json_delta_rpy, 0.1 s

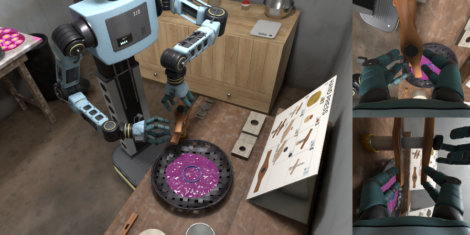R 425 -115 921, 65 75 -10, 7 8 99, 49, tips 19 -33 131, 19 33 131, -19 34 132, -19 -33 131. L 424 -41 1000, -2 2 -100, 89 45 -1, 44, tips 19 30 131, 19 -30 131, -19 -31 131, -19 30 131. Base. Camera 1025 -522 1745, -55 42 -72, 67 74 -8

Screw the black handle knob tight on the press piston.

{"left": {"position": {"x": -0.4, "y": 0.1, "z": -6.5}}}
